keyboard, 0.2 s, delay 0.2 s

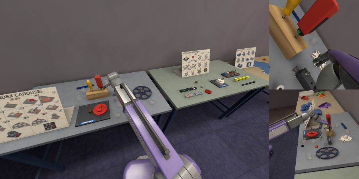R -176 550 618, 18 98 9, -49 1 87, 77, tips 15 1 122, 24 94 122, 6 92 123, -8 31 78, -19 32 71. Base. Camera 644, 0 67 74, 100 0 0

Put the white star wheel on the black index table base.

> a6 r1 w45 k1 q2 j2 x14 thumb 0 2 0 index 0 -3 0 middle 0 -4 0
